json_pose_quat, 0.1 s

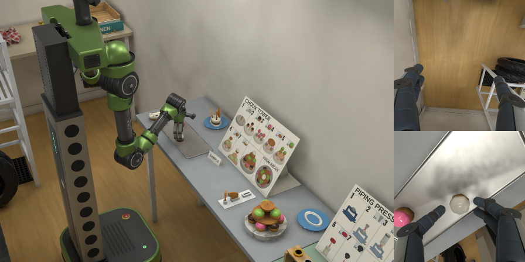R 429 -40 44, 0 0 -100, -60 -80 0, 52, tips 0 -35 145, 12 34 147, -12 34 147. L 181 759 57, 0 0 -100, -100 0 0, 126, tips 0 75 145, 12 -74 147, -12 -74 147. Base. Camera -483 -1918 1444, 39 73 -55, 88 -48 -1
{"right": {"position": [0.429, -0.040, 0.044], "rotation": [0.001, 0.948, -0.319, 0.001], "gripper": 0.052, "thumb": [0.000, -0.035, 0.145], "index": [0.012, 0.034, 0.147], "middle": [-0.012, 0.034, 0.147]}, "left": {"position": [0.181, 0.759, 0.057], "rotation": [0.001, 0.707, -0.707, 0.000], "gripper": 0.126, "thumb": [0.000, 0.075, 0.145], "index": [0.012, -0.074, 0.147], "middle": [-0.012, -0.074, 0.147]}, "base": [0.000, 0.000, 0.000]}

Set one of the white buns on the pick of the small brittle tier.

{"right": {"position": [0.430, -0.040, 0.030], "rotation": [0.000, 0.948, -0.319, 0.002], "gripper": 0.046, "thumb": [0.000, -0.030, 0.144], "index": [0.012, 0.030, 0.146], "middle": [-0.012, 0.030, 0.146]}}
